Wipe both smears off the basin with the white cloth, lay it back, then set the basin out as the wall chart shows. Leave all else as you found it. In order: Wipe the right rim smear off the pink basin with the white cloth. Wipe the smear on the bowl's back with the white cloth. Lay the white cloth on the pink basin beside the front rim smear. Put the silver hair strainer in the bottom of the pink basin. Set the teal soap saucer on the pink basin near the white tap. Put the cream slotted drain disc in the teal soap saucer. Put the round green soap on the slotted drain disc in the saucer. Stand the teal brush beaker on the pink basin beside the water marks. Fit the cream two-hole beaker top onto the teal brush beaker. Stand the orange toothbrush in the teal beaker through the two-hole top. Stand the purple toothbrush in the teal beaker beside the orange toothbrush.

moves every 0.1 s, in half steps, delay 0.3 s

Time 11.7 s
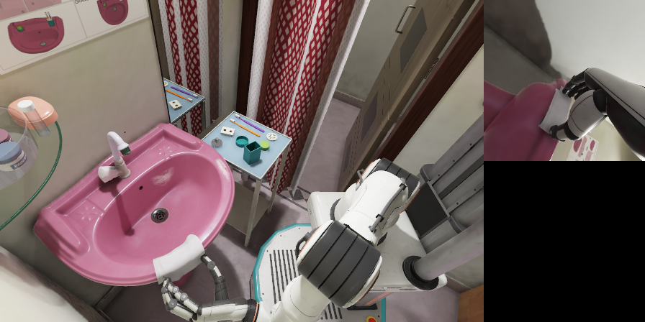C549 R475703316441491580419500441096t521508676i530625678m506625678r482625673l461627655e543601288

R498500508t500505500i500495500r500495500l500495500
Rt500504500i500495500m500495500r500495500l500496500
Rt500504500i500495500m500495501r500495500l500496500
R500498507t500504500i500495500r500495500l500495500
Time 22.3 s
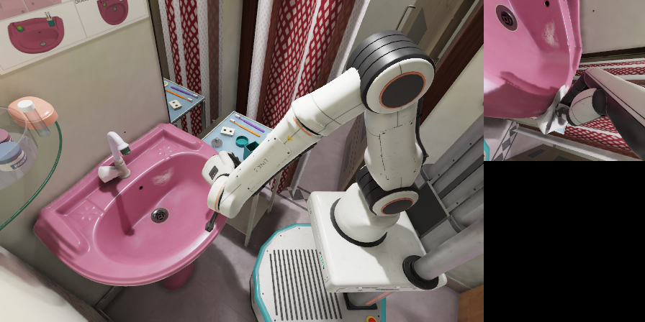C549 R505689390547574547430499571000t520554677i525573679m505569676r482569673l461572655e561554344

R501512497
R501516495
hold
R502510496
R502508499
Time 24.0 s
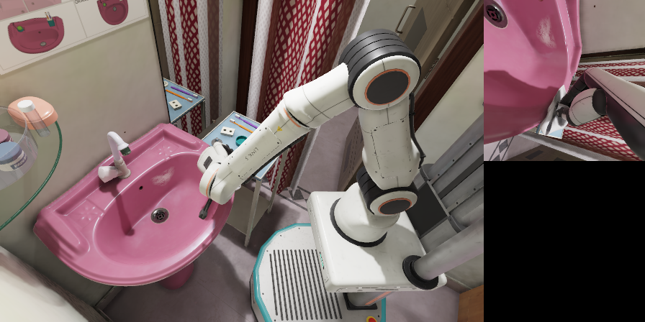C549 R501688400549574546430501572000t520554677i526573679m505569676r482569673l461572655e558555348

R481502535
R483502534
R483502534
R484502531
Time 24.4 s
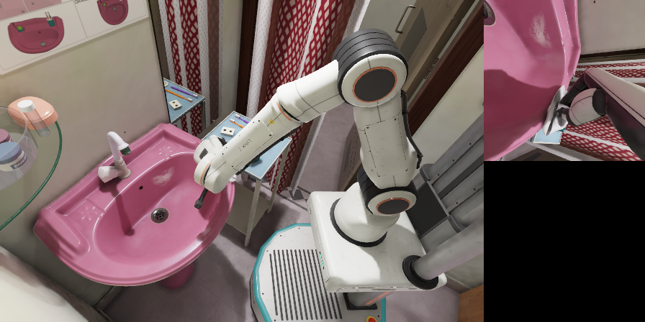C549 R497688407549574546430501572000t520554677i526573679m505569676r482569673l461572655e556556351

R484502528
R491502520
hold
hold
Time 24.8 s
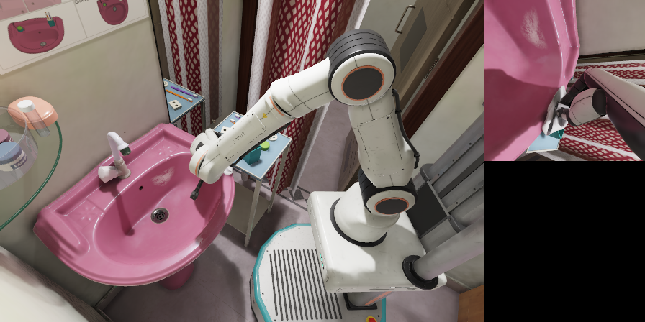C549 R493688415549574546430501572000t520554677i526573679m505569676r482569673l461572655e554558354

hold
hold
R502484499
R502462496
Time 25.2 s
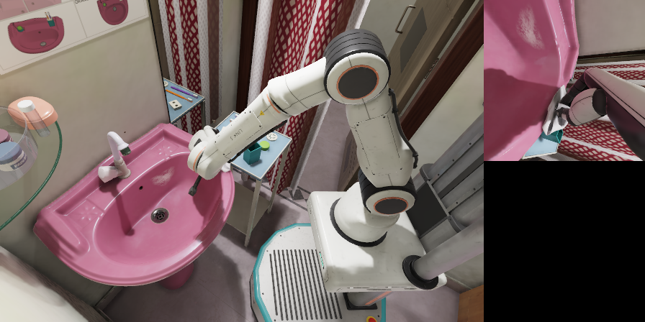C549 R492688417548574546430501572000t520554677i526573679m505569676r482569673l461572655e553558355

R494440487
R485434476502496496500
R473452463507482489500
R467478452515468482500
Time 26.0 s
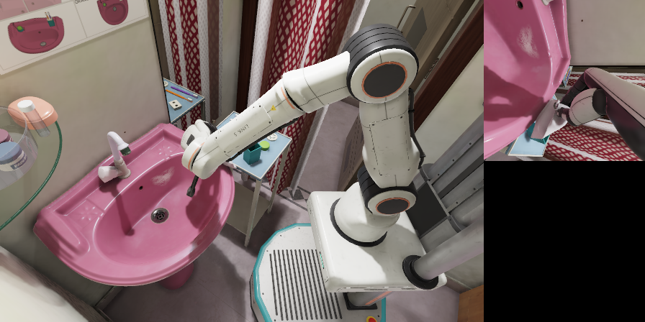C549 R486674410546568557421502562000t520554677i526573679m505569676r482569673l461572655e559554351

R475518463517456474500
R477518465515458475500
R478516464515458475500
R479516466515458475500
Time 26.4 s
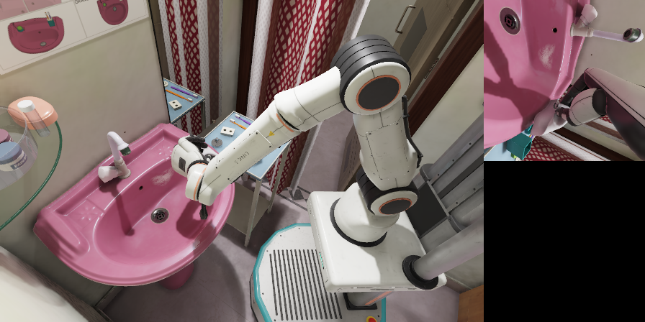C549 R479676403536550579407513534000t520554677i526573679m505569676r482569673l461572655e555557346

R478516467514456473500
R480516470514458473500
R483520475514458473500
R484524482516456472500
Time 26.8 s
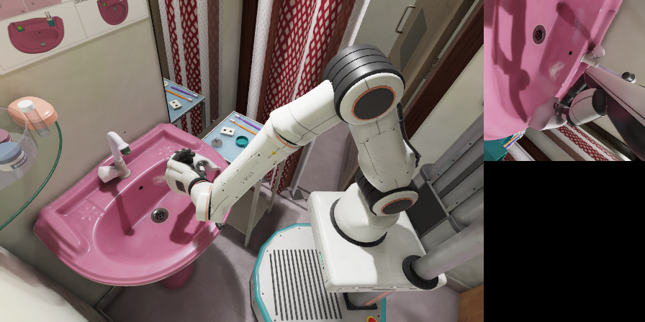C549 R473679396517534593405529507000t521554677i526573679m505569676r482569673l461572655e552559342

R489530497516456472500
R492534510514458473500
R495538515513458471500
R494540518513456471500
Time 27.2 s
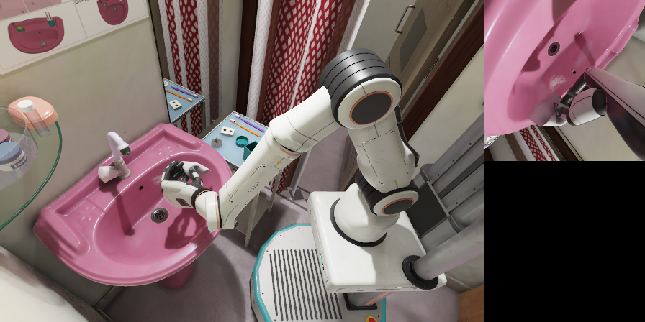C549 R467683390492521597415550482000t521554677i526573679m505569676r482569673l461572655e550560341

R496540521514456473500
R496540521514456473500
R496538521514458473500
R495538522512458474500
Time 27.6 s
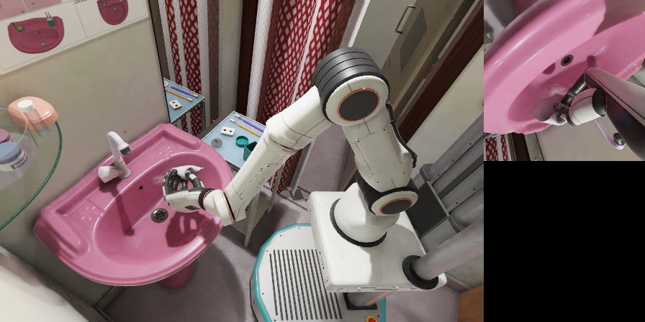C549 R464690392465514593436569466000t521554677i526573679m505569676r482569673l461572655e548561345

R490538527512456474500
R485540530512458474500
R476546538509472480500
R468546543504486491500
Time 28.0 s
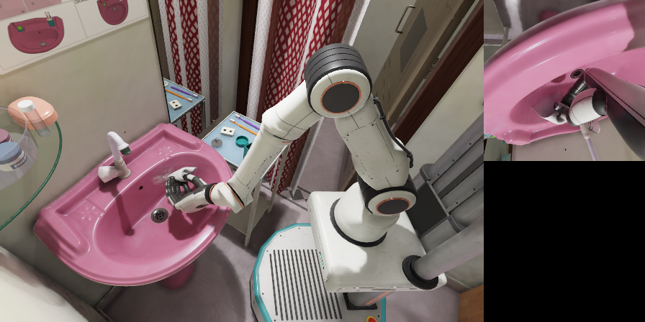C549 R461699396440514579464584458000t521554677i526574679m505569676r482569673l461572655e545564353

R468536536
R478526525
R489512513
hold
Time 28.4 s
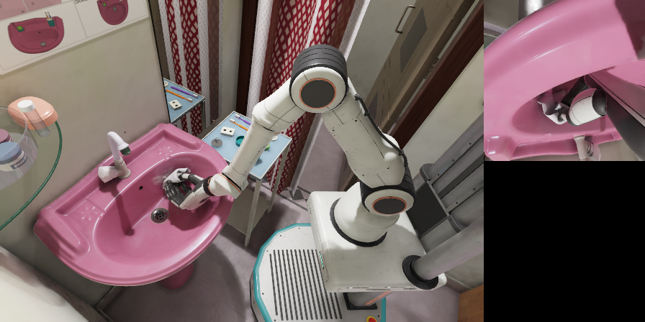C549 R455709403426518565485590459000t521554677i526574679m505569676r482569673l461572655e540570362

hold
hold
hold
hold
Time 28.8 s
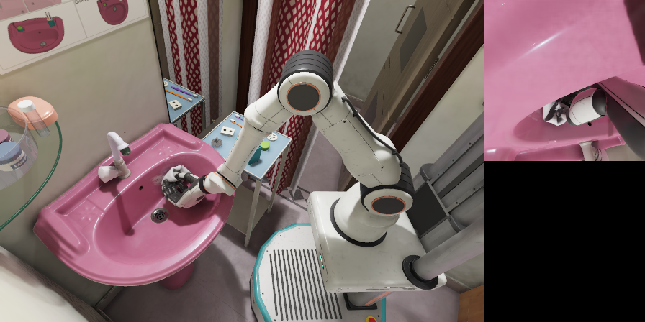C549 R451712406426518565486590459000t521554677i526573679m505569676r482569673l461572655e537573365

hold
hold
R497498507499500498500
R494496509
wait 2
R494498501498498501500
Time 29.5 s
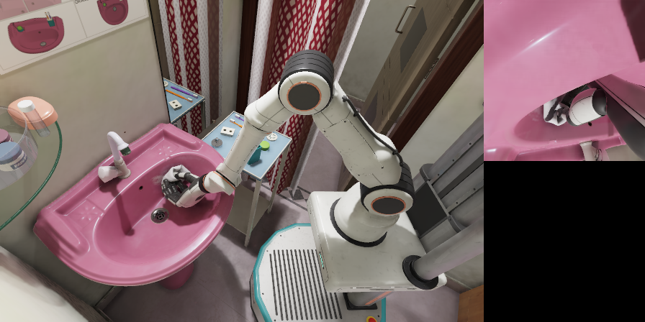C549 R451713406426519565487590458000t521554677i526573679m505569676r482569673l461572655e538573365

R490498499500494500500
R485500495501492502500
R483500491501492502500
R481500488500492500500
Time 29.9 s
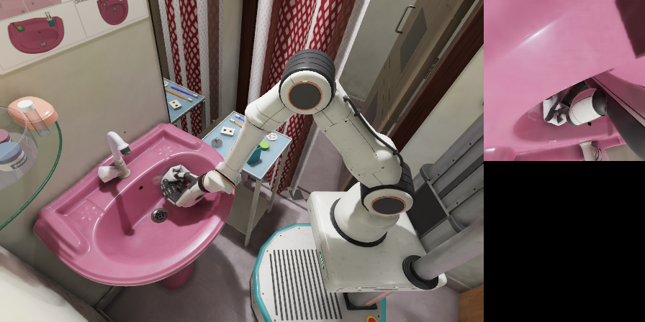C549 R451712406426520564487589457000t521554677i526573679m505569676r482569673l461572655e538573365

R478498483500490500500
R476498480500490500500
R476498475500492500500
R475496473
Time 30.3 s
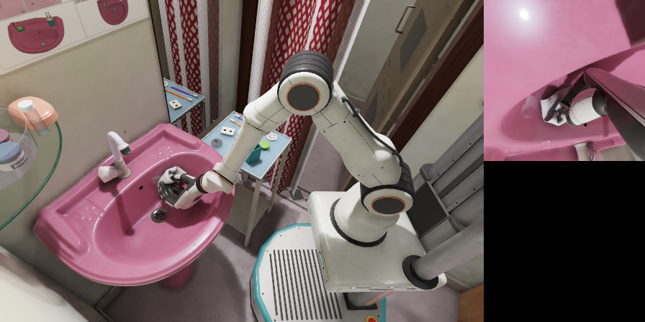C549 R447712403422519560490590457000t521554677i526573679m505569676r482569673l461572655e537573365

R473494472
R475486478
R479478489
R494478506498500501500
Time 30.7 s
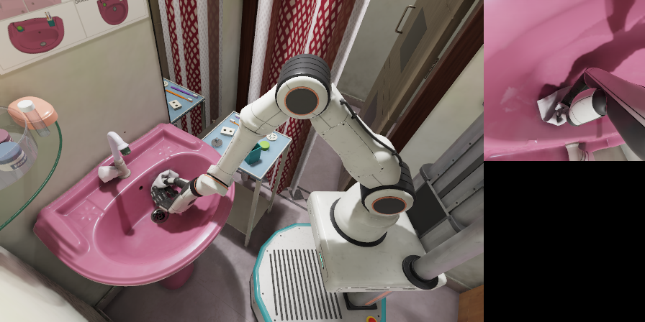C549 R442712398420519556491590457000t521554677i526573679m505569676r482569673l461572655e536574363

R507484519498502501500
R518492529500504500500
R524498532500506500500
R527502533
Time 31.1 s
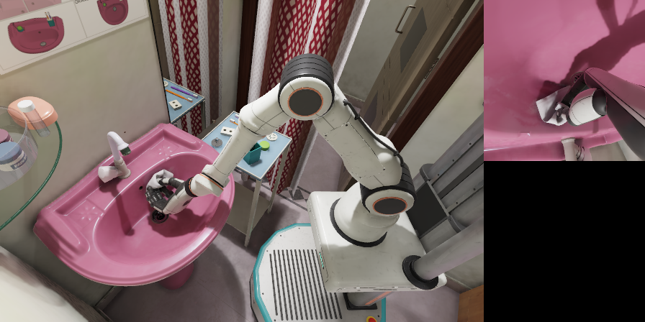C549 R439709396420520556491589456000t521554677i526574679m505569676r482569673l461572655e537573361

R527502533501504502500
R527500533501506502500
R527498533500506500500
R524492532500506500500
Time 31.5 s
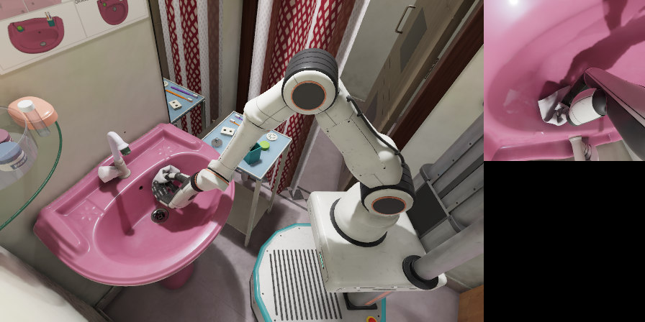C549 R444708402421520558490589456000t521554677i526573679m505569676r482569673l461572655e539571363

R520488530500506500500
R506482522
R492478510500500500500
R479482496501496502500
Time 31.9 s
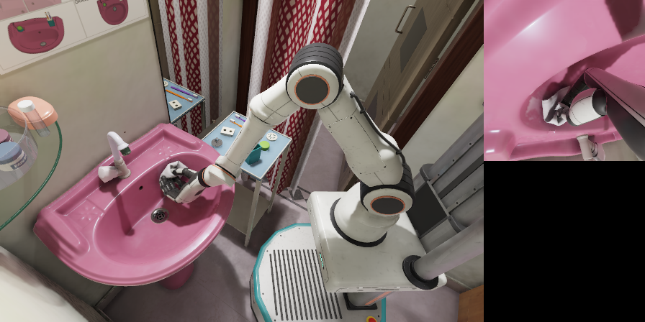C549 R450707407423520561488589457000t521554677i525574679m505569676r482569673l461572655e541570366

R472492484
R470498478500498500500
R468498475
R470500474500496500500
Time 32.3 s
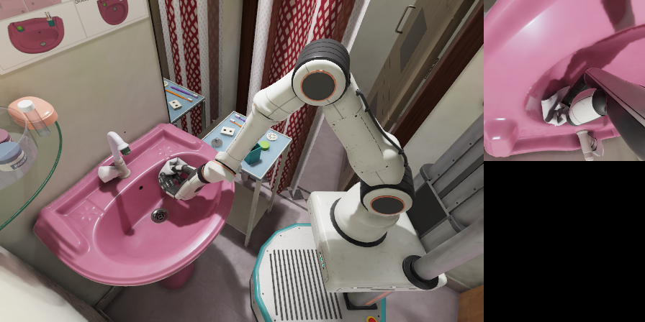C549 R448704407423519560489589457000t521554677i526573679m505569676r482569673l461572655e543568366

R470500474
R473498474500494500500
R473496474500492500500
R477498477500492500500
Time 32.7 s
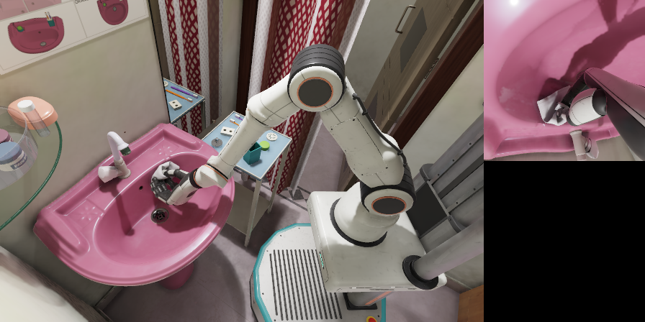C549 R442704401422520559490589456000t521554677i526573679m505569676r482569673l461572655e541569363

R480500479500494500500
R487498489
R493498497
hold
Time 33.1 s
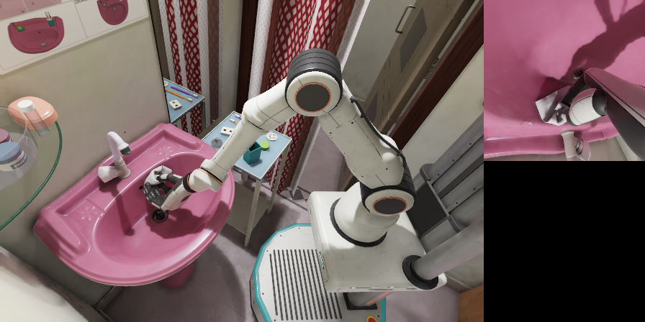C549 R437704396419520556492590456000t521554677i526573679m505569676r482569673l461572655e539570360

hold
R510488489
R522478475
R537470457
R546466444499502503500
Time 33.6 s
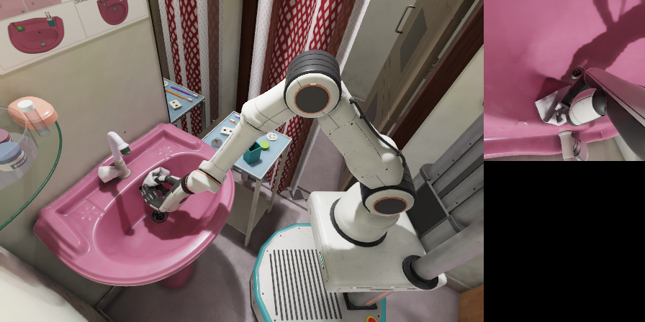C549 R436704394419520555492590456000t521554677i526573679m505569676r482569673l461572655e539571360

R544462434490510511500
R539462430481518519500
R535464430474526527500
R530466433470528532500
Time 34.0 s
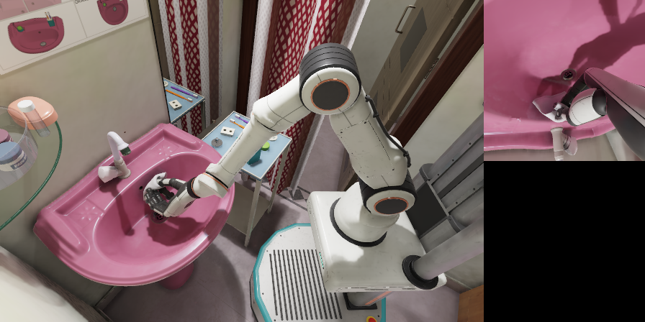C549 R443698386419519555492589456000t521554677i526574679m505569676r482569673l461572655e545564355

R528466434468528531500
R528464434466528532500
R528464434467526534500
R527468432467524534500
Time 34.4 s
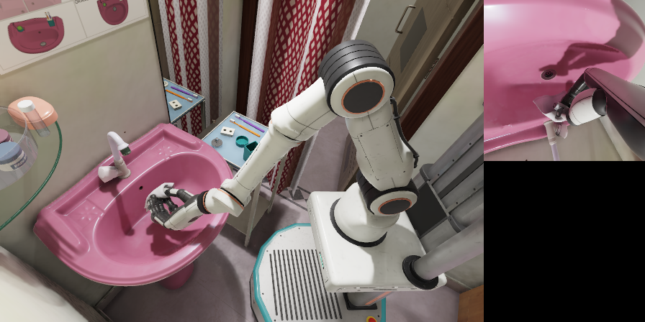C549 R450691371426516565468577444000t521554677i526573679m505569676r482569673l461572655e551559346

R525474429467522534500
R523484423465520535500
R523490418466518537500
R521494422468516536500
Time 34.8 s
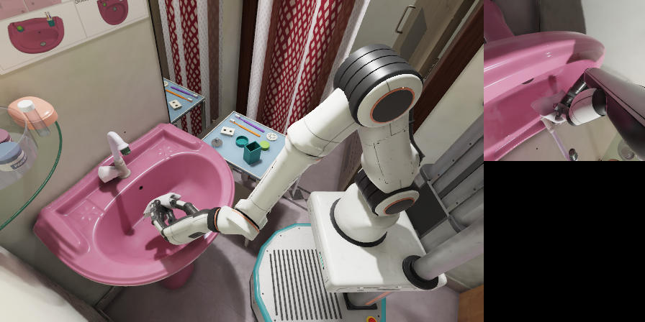C549 R457683357436518575440550437000t521554677i526573679m505569676r482569673l461572655e556557338

R520496432472512531500
R516496446480508524500
R509498469489504513500
R503500489497502507500
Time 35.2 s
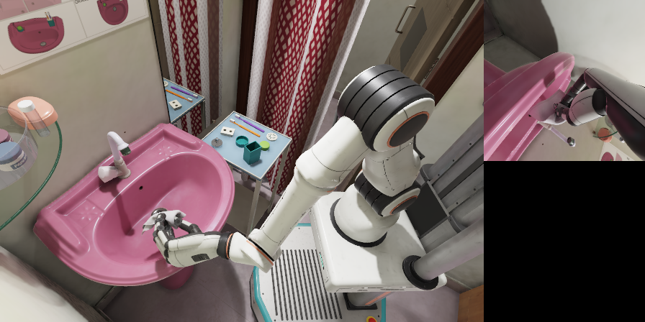C549 R461681340442523578423515438000t521554677i526573679m505569676r482569673l461572655e555559326

hold
hold
hold
hold
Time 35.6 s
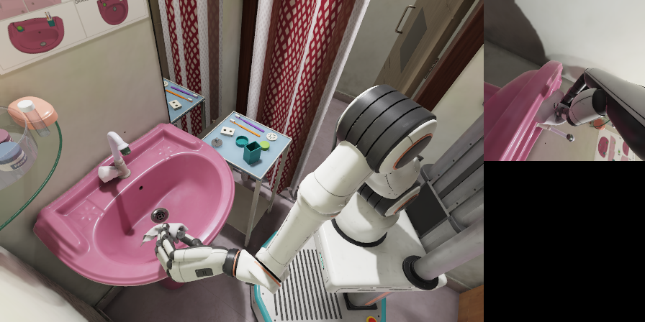C549 R463680333443524578419500441000t521554677i526573679m505569676r482569673l461572655e554562320

hold
hold
hold
hold
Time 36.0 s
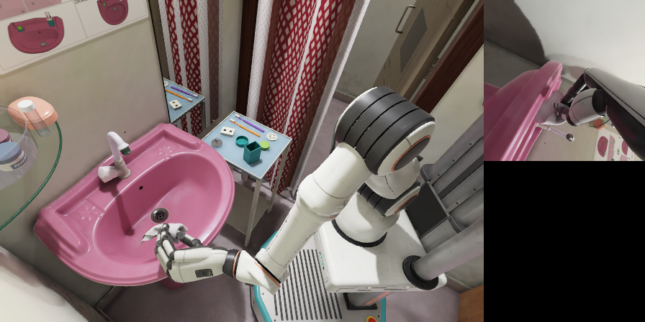C549 R463680333443524578419499441000t521554677i526573679m505569676r482569673l461572655e554562320

hold
hold
hold
hold
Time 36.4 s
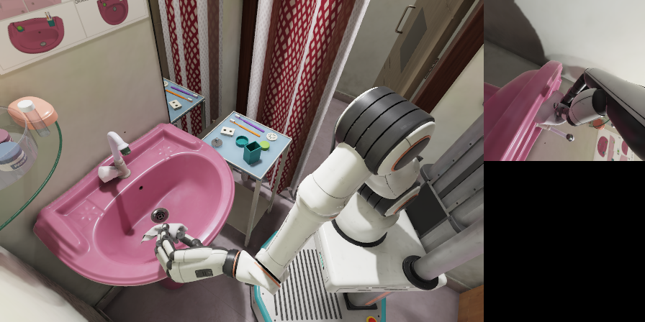C549 R463680333442524578419500441000t521554677i526573679m505569676r482569673l461572655e554562320

R509498492488502491500
R518500480477502481500
R522498470469500476500
R525500468466500474500
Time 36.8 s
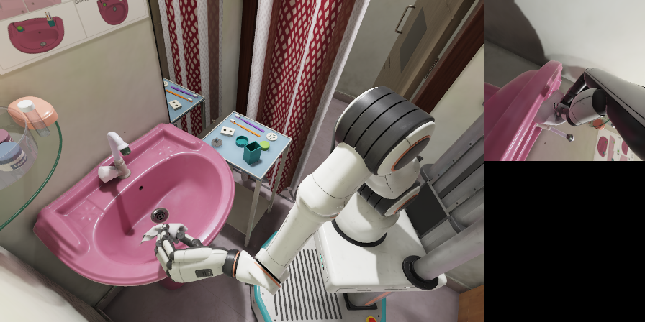C549 R463681333443525578419500441000t521554677i526573679m505569676r482569673l461572655e554562320

R527504467463500473500
R527510467462500472500
R527514467462500472500
R524518469464500475500
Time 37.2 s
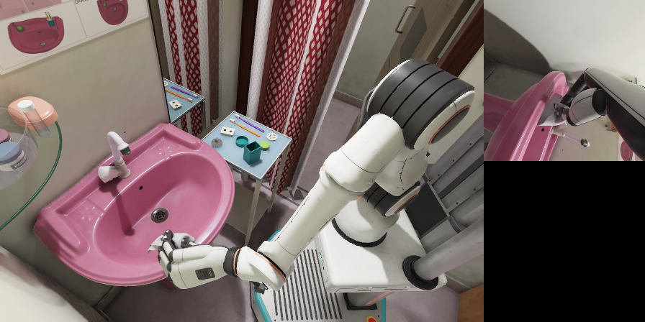C549 R469683325450551570419501442000t521554677i526573679m505569676r482569673l461572655e565554326

R520524479469500479500
R513526487476500484500
R507516496486500492500
hold
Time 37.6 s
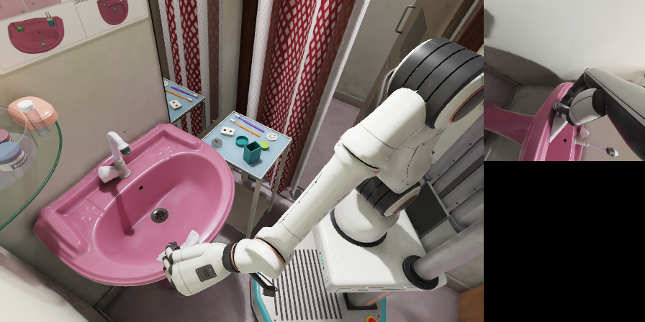C549 R474688317462576554419501442000t521554677i526573679m505569676r482569673l461572655e573550332

R501500502497500499500
hold
hold
hold
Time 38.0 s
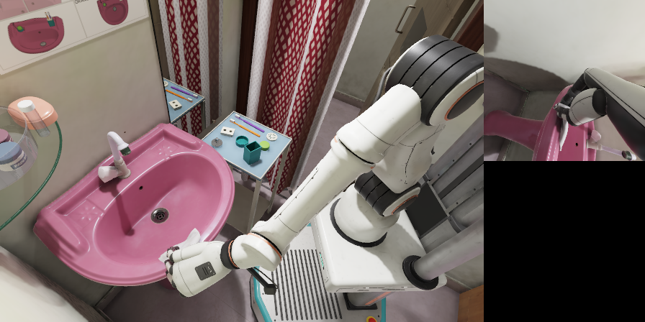C549 R476691315466582547419501441000t520554677i526573679m505569676r482569673l461572655e573550333

Rt504528488i502483493m501500499r499506501l499505501
Rt502502498i503507501m500519503r498523502l497520502
Rt501474500i504528501m500535503r499540502l498532501
Rt500464501i502532500m500538502r501529500l500533499
Rt499468501i501524499m500523499r502512498l503522498
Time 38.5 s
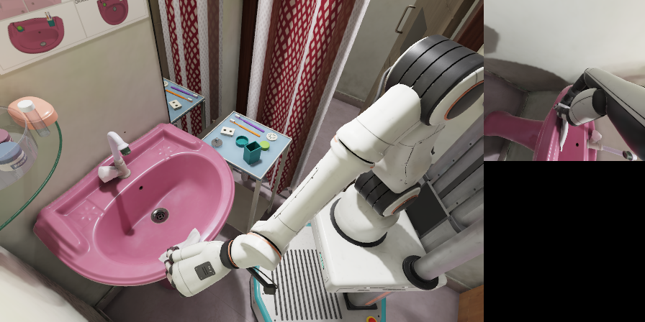C549 R476692315467582547419500442000t521554676i526574679m505570676r482571673l460574656e573550333

Rt500487500i500515498m500510499r501508498l503512498
Rt500497500
hold
Ri500501500
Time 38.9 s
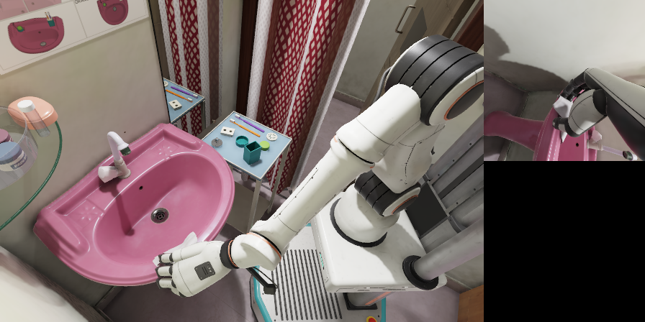C549 R476692315467582547419500442064t521523677i530606679m505610678r482607674l459612656e573550333

hold
hold
R502494499
R508482493
R512468486
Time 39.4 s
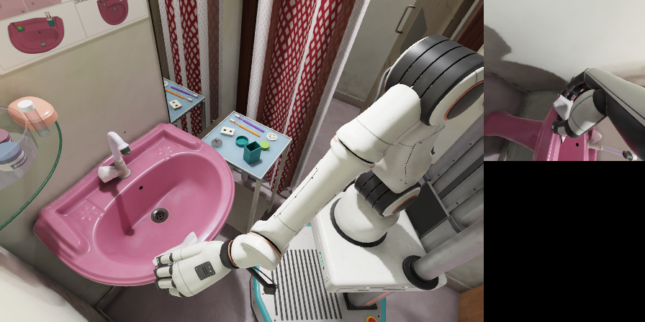C549 R476692315467582547419500442072t521520677i530613678m505613678r482614673l461617655e573550333

R516452483504500502500
R516442483509500506500
R512438488512500509500
R506442494515502510500
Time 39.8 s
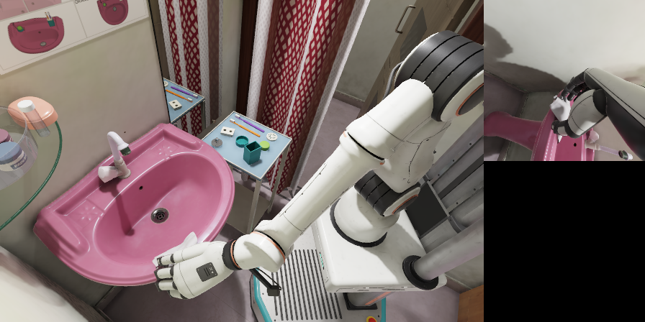C549 R477687313466582547419500441072t521520677i530613678m505613678r482614673l461617655e576548334

R502464499
R501488502504500502500
hold
hold
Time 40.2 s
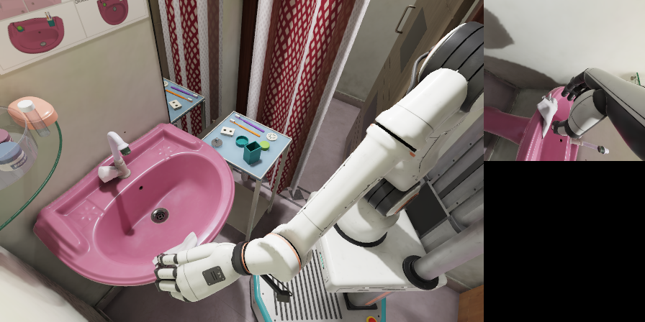C549 R479674311461575554419500442072t521520677i530613678m505613678r482614673l461617655e585546337

hold
Rt500496501i499505501m500494498r500498499
Rt500486502i497517502m501471483r500479492l501490500
Rt500476500i494525500m502453456r502452467l506459489
Rt501475499i494522498m503461444r503450441l509440459
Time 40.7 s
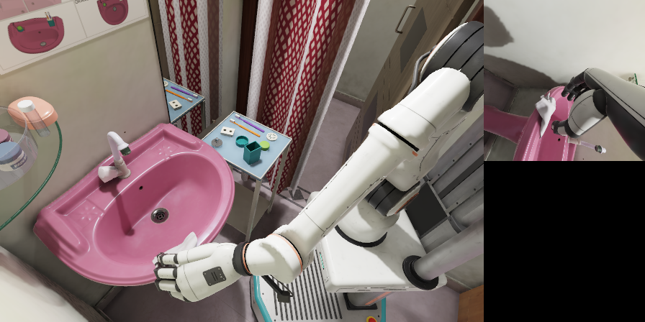C549 R479674311461574554419500442072t521520677i530613678m505613678r482614673l461617655e586546337

Rt500480497i495517497m502482456r502471440l506456439
Rm501499477r500495464l501486451
Rm500500489r501500488l501501475
Rr501500497l501501492
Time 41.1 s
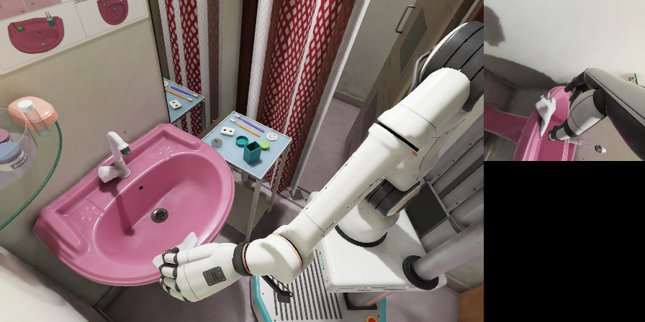C549 R479674311461574554419500442086t521495678i524640679m508565632r484563635l468570638e586546337

R499500505t500502501i500497501m500499497r501500495l501500496
R491498520498502504500t500507501i500492502
R482496539495502508500t500512501i500489502
R473496560495504510500t500513501i500489501
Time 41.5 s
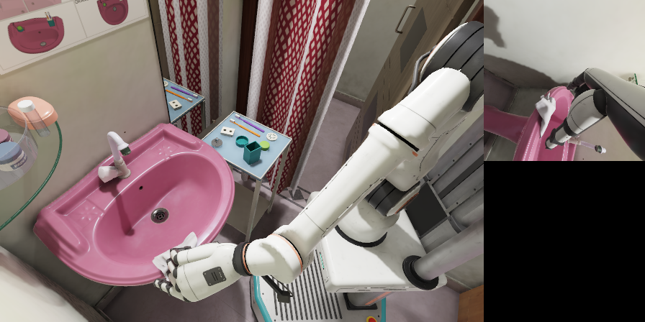C549 R479674311461574554419500442099t521485675i521649676m508562607r486557599l470555587e586546337

R468496578494504513500i500489500
R463494593493504516500t500504500i500490499
R461492605491504517500i500490500
R465492612493504516500t500502498i500489500
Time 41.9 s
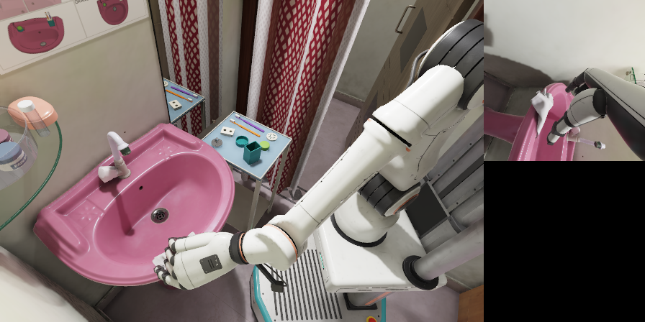C549 R475673319458574553418495443082t521496676i521636679m508562605r486557594l470555585e585546339

R472494615494504513500t500508500i500488500
R480494617493504511500t500512500i500489495
R486494620494504509500t500511500i500488486
R495496620494502506500t500510500i502488480
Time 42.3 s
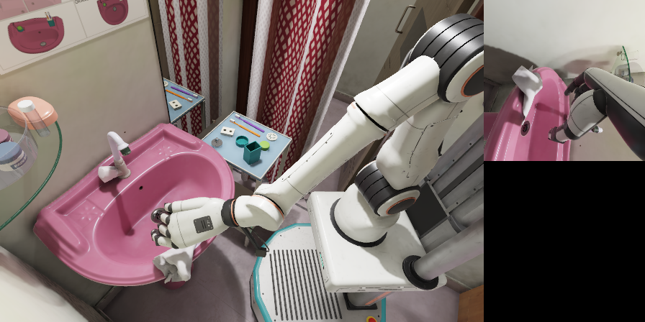C549 R466672340452572550417483446069t521501677i521621678m508562605r486557594l470555585e583546343

R503496620496502505500t500509497i502490485
R511498619497504502500t500510490i502491493
R515500617496504500500t501511482i501491499
R521500616496504498500t501509482i500495500
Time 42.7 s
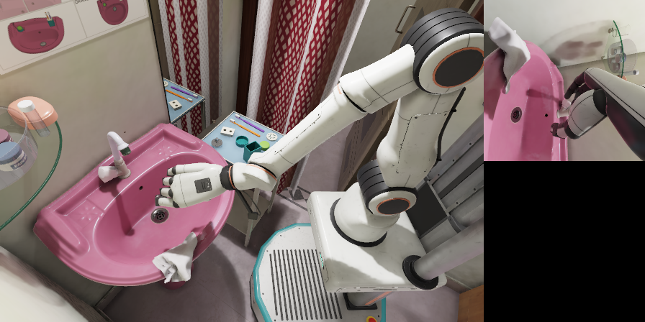C549 R463671366449572547418475449046t521515677i522603663m508562605r486557594l470555585e581546350

R525500615497506495500t501510489i500496500
R528498616496506493500t501510496
R529500613495506491500t501509499
R532504614494508487500t501506499
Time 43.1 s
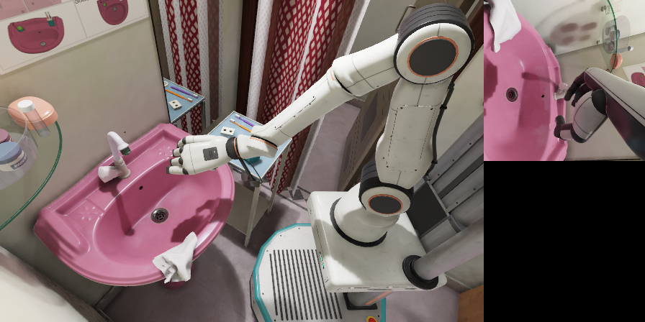C549 R466671391449574545417472452025t523530659i524593657m509562605r486557594l470555585e580547357

R531506612495510484500
R528512612495512484500t500499500
R529524609496514481500t500499499i501496498m500500499r500500498l500500499
R530538603496514481500t500499500i500499500m500500501r500500499
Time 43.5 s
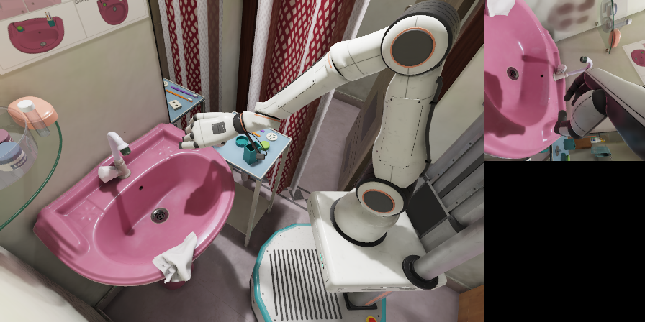C549 R473672416456578543414475456014t524541655i524591657m509561605r486557594l470555585e580548365

R530548599495516480500t500502499i500498499m500501500
R527560591495516480500t500501501i499501501m500501501l501500500
R525568583498516480500i500501500
R520572567498514485500m500500501
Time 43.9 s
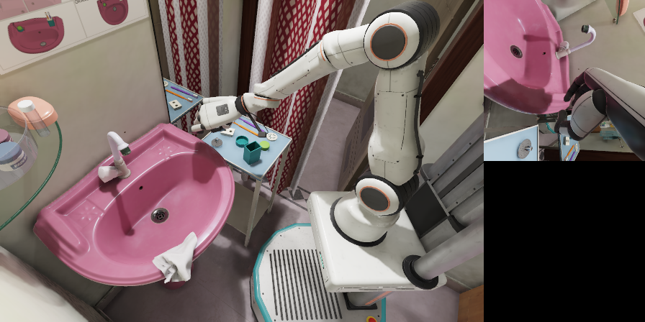C549 R481678440470585543408485465013t524541654i525589656m509561605r486557593l470555584e577552375

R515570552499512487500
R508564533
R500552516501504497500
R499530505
